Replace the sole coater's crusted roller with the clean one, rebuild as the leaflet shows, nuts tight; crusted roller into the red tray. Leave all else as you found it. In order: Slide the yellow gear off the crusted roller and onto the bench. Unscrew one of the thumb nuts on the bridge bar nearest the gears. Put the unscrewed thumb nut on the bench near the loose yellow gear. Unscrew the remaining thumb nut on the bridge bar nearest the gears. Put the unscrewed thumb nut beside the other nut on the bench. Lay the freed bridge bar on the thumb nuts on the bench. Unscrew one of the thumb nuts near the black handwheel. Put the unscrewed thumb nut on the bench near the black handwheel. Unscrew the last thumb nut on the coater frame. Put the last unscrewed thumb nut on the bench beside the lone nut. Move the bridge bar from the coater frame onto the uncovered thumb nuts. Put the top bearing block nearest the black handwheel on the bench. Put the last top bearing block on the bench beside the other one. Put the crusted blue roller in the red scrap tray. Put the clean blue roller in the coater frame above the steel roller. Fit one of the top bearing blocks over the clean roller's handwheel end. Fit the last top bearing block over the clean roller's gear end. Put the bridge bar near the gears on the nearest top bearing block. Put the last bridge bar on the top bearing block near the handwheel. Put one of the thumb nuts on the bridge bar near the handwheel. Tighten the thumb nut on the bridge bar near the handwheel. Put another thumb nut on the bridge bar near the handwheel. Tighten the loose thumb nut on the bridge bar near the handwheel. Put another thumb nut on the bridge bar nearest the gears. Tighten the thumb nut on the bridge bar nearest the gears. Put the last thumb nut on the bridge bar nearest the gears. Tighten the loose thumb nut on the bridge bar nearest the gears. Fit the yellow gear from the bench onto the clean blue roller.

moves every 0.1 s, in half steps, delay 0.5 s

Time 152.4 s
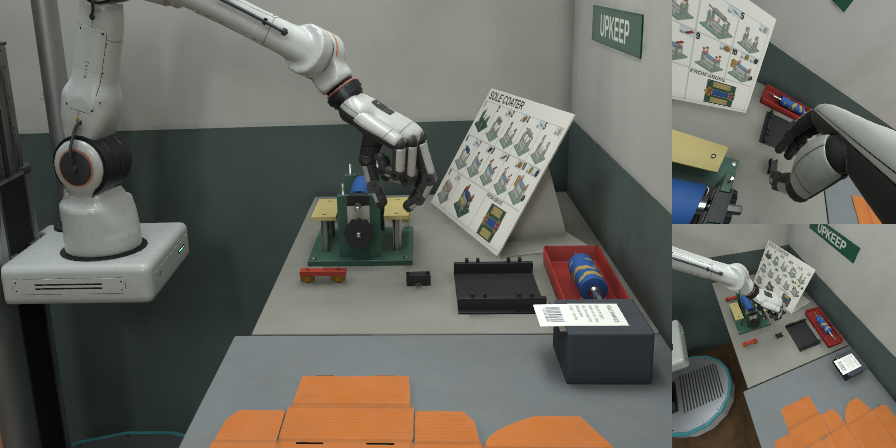C517 R520598612500600501593500463032t521540677i533593678m509593678r486557593l470555584e394496647

R517540479498570501500
R517548477498578501500
R513552480496580501500
R509552487497576503500
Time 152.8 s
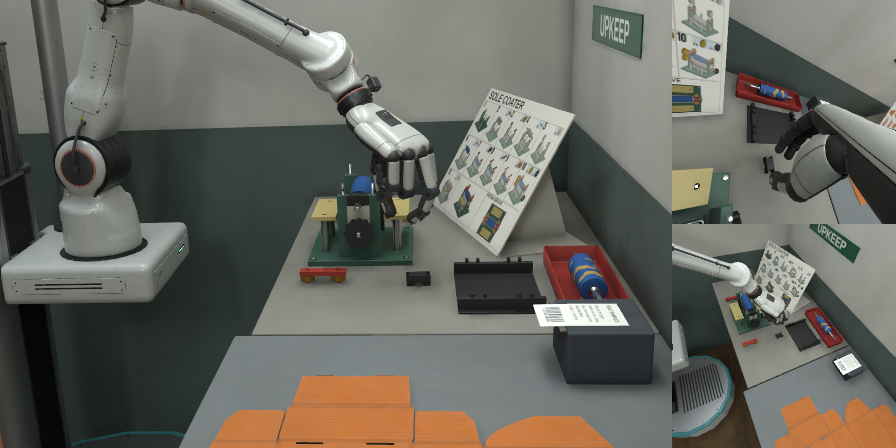C517 R522602609500600501577501436032t521540677i533593678m509593678r486557593l470555584e401498647

R505544495499558502500
R501536498498534501500
R499524498498516501500
hold
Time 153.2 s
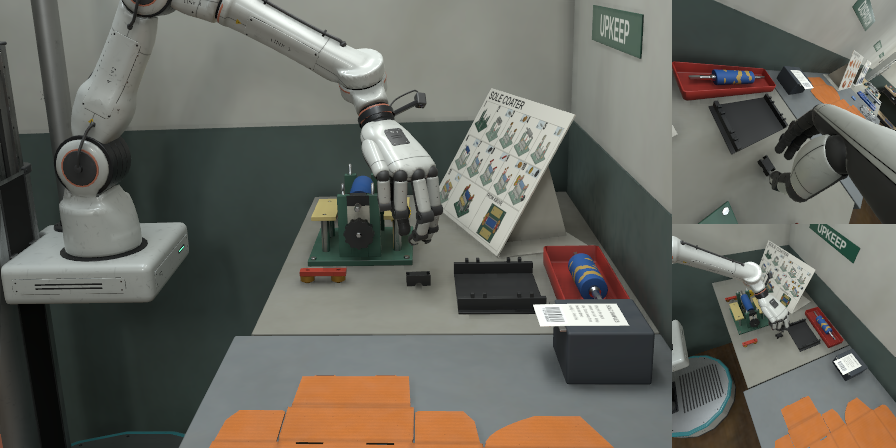C517 R526611604501600502535501406032t521540677i533593678m509593678r486557593l470555584e416504646

hold
hold
hold
R499502498500494500500
